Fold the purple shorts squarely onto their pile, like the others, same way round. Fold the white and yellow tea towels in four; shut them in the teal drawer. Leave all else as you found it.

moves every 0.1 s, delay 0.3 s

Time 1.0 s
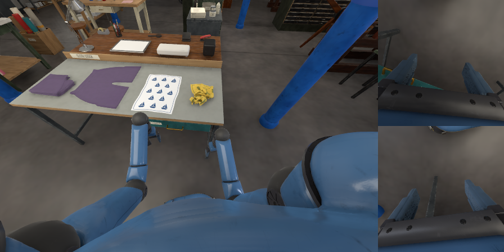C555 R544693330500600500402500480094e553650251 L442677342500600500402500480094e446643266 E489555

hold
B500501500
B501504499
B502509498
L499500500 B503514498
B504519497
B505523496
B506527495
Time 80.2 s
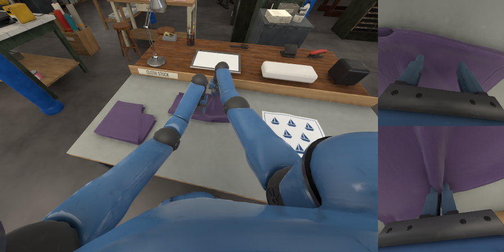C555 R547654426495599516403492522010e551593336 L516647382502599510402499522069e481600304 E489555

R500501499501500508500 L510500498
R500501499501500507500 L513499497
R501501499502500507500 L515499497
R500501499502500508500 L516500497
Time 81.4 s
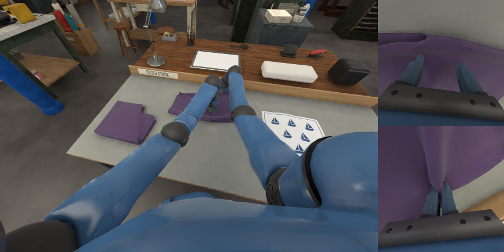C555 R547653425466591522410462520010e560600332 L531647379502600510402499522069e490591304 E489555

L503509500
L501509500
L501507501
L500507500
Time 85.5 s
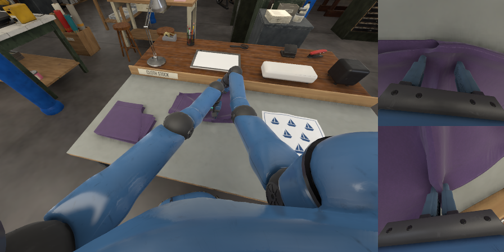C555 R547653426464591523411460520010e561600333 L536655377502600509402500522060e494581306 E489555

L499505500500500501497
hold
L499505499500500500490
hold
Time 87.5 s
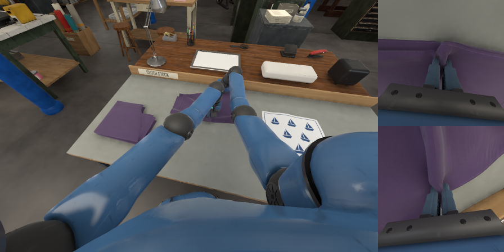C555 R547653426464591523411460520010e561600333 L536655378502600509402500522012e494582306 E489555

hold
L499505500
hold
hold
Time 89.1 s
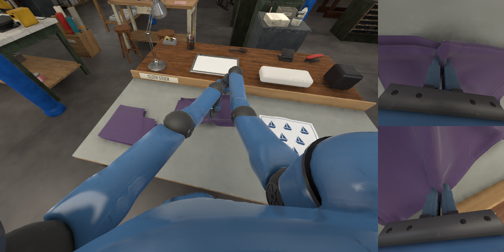C555 R547653425464591523411460520010e561600332 L536656377501600508402500522012e494578306 E489555

R500477500e500478500 L499477499500500500495e500477500
R500477500e500479500 L500477499500500500495e500478500
R500479500e500480500 L500479499500500500495e500479500
R500479500e500481500 L500480499e500480500
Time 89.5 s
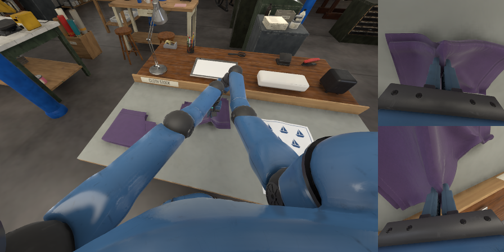C555 R547652425464591523411460520010e560601332 L536654377501600508402499522010e494579306 E489555

R500479500e500481500 L500480500e500480500
R500482499e500482500 L500482499e500482500
R500481499e500481499 L499481499e500481500
R500478500e500480500 L500478499e500479500
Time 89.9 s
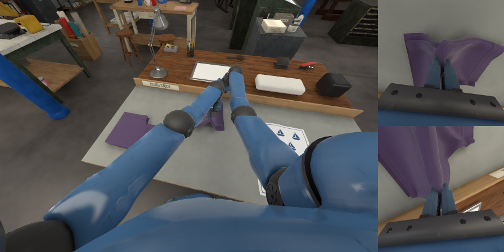C555 R547652425464591523411460520010e560599332 L536654377501600508402499522010e494578306 E489555

R500478500e500480500 L500478499e500479500
R500481499e500480500 L500480499e500481500
R500480499e500480500 L500480499e500480500
R500478500e500480500 L499479499e500479500
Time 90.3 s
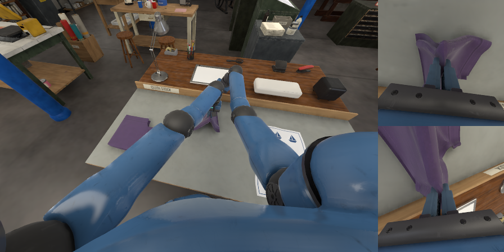C556 R547652425464591523411460520010e560600332 L536654377501600508402499522010e494579306 E489555

R500478500e500480500 L499478499e500479500
R499479500e500480500 L500478500e500479500
R499479499e500481500 L500480499e500480500
R500479499e500480500 L500479499e500480500
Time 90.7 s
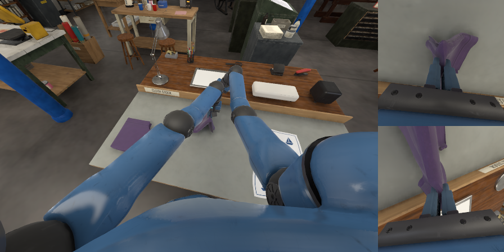C555 R547652425464591523411460520010e560599332 L536655377501600508402499522010e494578306 E489555

R500479500e501479500 L500479499e500479500
R500479500e501480500 L500480499e500480500
R500480499e500481500 L500480499e500481500
R500479499e500481499 L500479499e500480500
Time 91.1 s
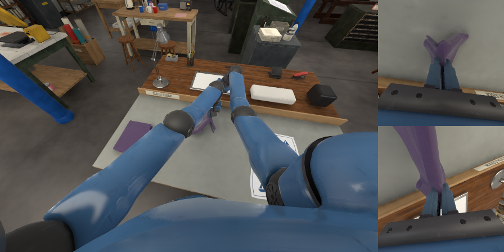C556 R547652425464591523411460520010e560601332 L536654377501600508402499522010e494579306 E489555

R500480500e500480500 L499479499e500479500
R500483500e501480500 L499482499e500481500
R500486499e500483500 L500487500e500484500
R500491499e500489499 L500492499e500490500
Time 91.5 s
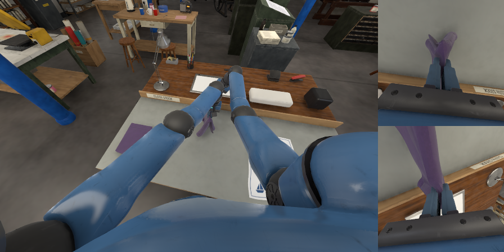C556 R547652425464591523411460520010e560599332 L536655377501600508402499522010e494578306 E489555

R500495500e500494498 L500495500e500495499
R500498500 L500498500500500500500
hold
hold
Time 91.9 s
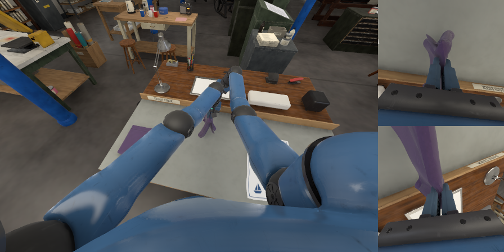C555 R547653425464591523411460520010e560600332 L536656377501600508402499522010e494579306 E489555

hold
hold
hold
hold
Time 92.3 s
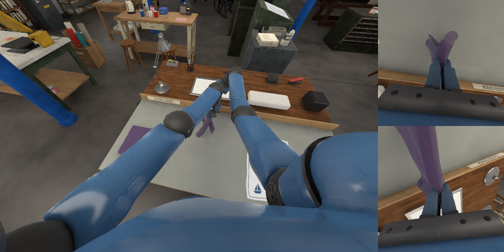C556 R547654425464591522411460520010e560600332 L536656377501600508402499522010e494579306 E489555

hold
hold
hold
hold
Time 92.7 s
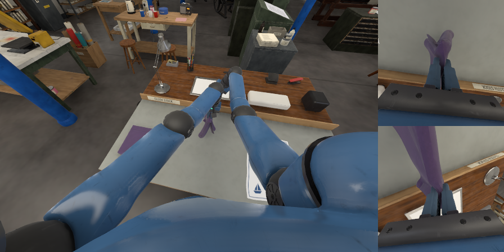C555 R547654425464591523411460520010e560600332 L536656377501600508402499522010e494579306 E489555

hold
hold
hold
hold
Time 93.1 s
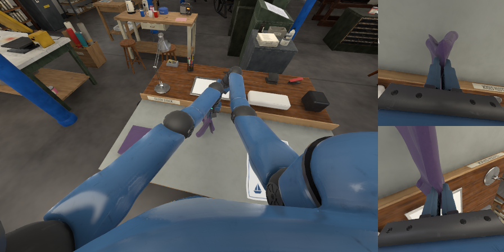C556 R547654425464591523411460520010e560600332 L536656377501600508402499522010e494579306 E489555

hold
hold
hold
hold
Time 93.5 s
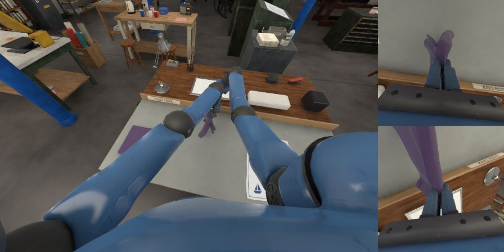C555 R547653425464591523411460520010e560600332 L536656377501600508402499522010e494579306 E489555

hold
hold
hold
hold
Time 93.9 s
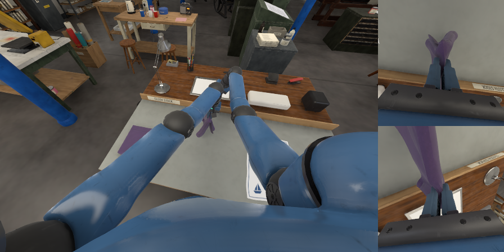C556 R547654425464591523411460520010e560600332 L536656377501600508402499522010e494579306 E489555

hold
R499499499500501501500 L498499500500501500500e497512497
R497499499500502501500 L495498500500502500500
R495500498500503500500 L489498499500503500500
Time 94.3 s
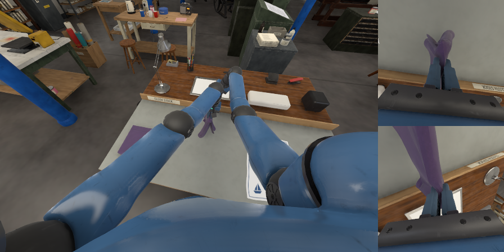C555 R547653425464591523411460520010e560600332 L536656377501600508402499522010e494579306 E489555

R492500497500505500500 L484497499500505501500
R489501496499507500500 L479498499499507501500
R487500496499508500500 L475497500499508501500
R487500495499508501500 L473497500500508501500
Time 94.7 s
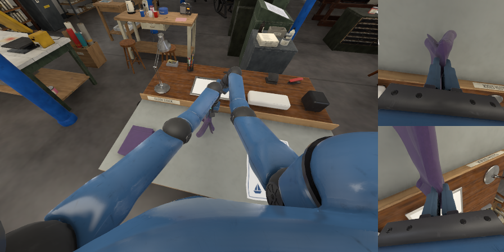C556 R546654425464590523412459523010e560602331 L533656377502600509403499525010e491589304 E489555

R487500495499508501500 L473498500500509502500
R487500495499508500500 L473499500500509502500
R488499495499508500500 L474499501500509502500
R487499495499509500500 L473499502500509503500
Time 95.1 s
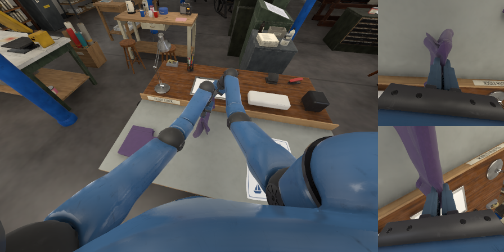C556 R541654423467591526415459533010e557608328 L523655377501600508407498536008e485600302 E489555

R487498495500509501500 L473498502500509503500
R487499494499508501500 L474498502501509503500
R487499493499508500500 L474499502501509503500
R487498493499509500500 L474499502501509503500
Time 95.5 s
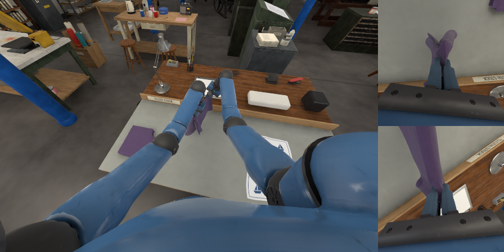C555 R535654421470591529420460545010e553612325 L511655378499600508413495549008e479606301 E489555

R486498493499509500500 L474499502501509503500
R486499493499508501500 L474499503501509503500
R486499493499508501500 L475499503501509503500
R486499493499508500500 L475499503502509502500
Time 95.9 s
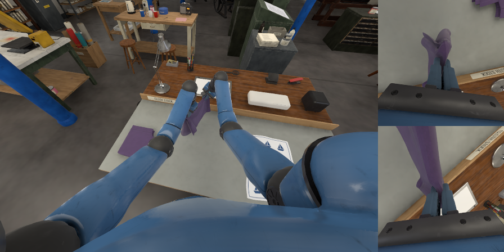C556 R530654419474591531427460556010e549616322 L500654379496599510421491560008e474611300 E489555

R486499493499508500500 L475499503502509502500
R486498493500509501500 L475499503502508503500
R486498492500509501500 L476498504502508503500
R485499491499508501500 L475499504502509503500
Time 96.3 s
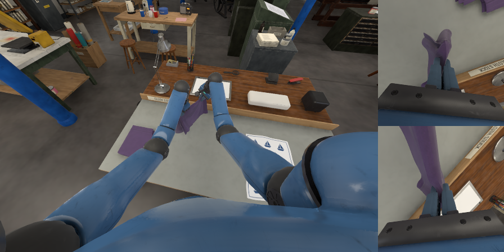C556 R523654416477592533435461565010e545619319 L488654381494599513430487571008e469614299 E489555

R485499492499508501500 L476499504503509503500
R485499492499509500500 L476498504503509503500
R484499492499509500500 L476499504503509503500
R484499491499508501500 L476499505503509503500
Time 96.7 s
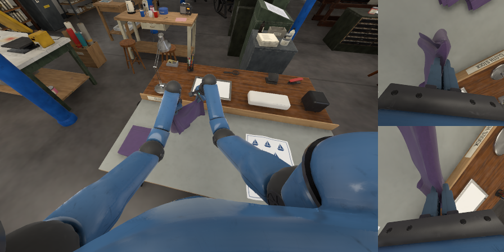C555 R517654413480592534445461574010e541622316 L477654383492598516441482579008e464617298 E489555

R484499491500508501500 L477499505503509503500
R484498491500508501500 L477499504503508503500
R484498491499509501500 L477499504503508503500
R484499491499509501500 L478498505504509502500
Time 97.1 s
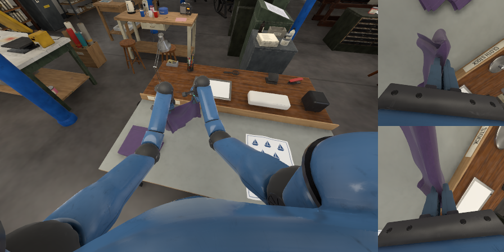C556 R511654410484592535454461580010e537623314 L468654385491597522452477584007e459620297 E489555

R483499491500508501500 L478498506504509502500
R483499491500508501500 L478499505504509502500
R483499491499508501500 L479499505504508502500
R485499492499507501500 L482499504504507502500
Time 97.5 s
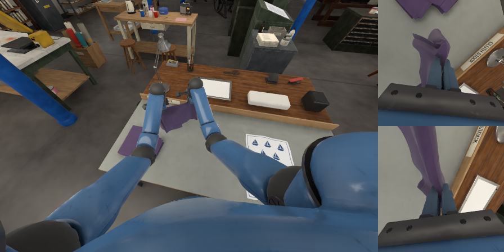C555 R502654405488592536467462586010e533624312 L457654388491595528466470589007e454622295 E489555

R489498494500506500500 L486498503503506502500
R493499495500504500500 L491499502502504501500
R497499497 L495499501501502500500
R499499499
